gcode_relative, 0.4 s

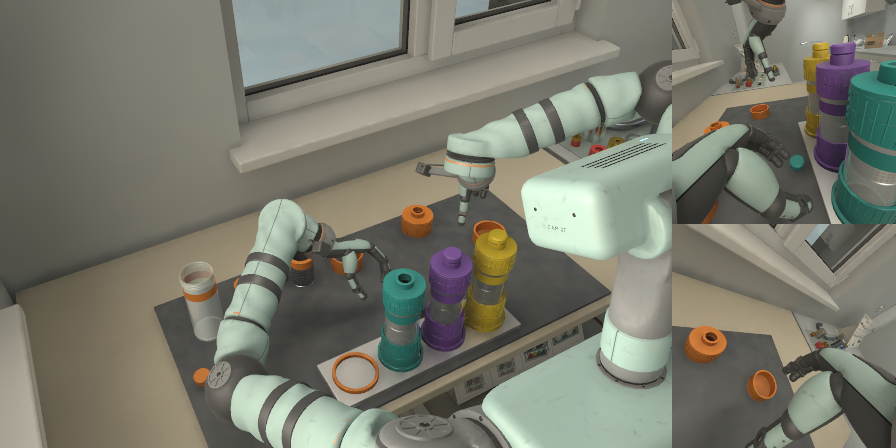R 516 -168 172, 0 0 -100, 55 -83 0, 81, tips 12 -8 104, 18 86 105, 3 87 106. L 479 62 108, -57 -17 -80, -27 96 0, 45, tips 13 -11 105, 17 -69 105, 4 -68 105. Base. Camera -157 447 886, 68 -34 -65, -46 -89 -3

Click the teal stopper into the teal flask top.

T1 G91 G1 X26.8 Y-64.9 Z-58.4 A0.2 B0.0 C4.4 S80.6
T2 G91 G1 X20.4 Y-29.3 Z4.0 A2.5 B-10.1 C-12.1 S46.1
T2 M100 (thumb) 0.0 6.2 0.8
T2 M100 (index) 0.0 -3.0 1.0
T2 M100 (middle) 0.0 -3.0 0.7
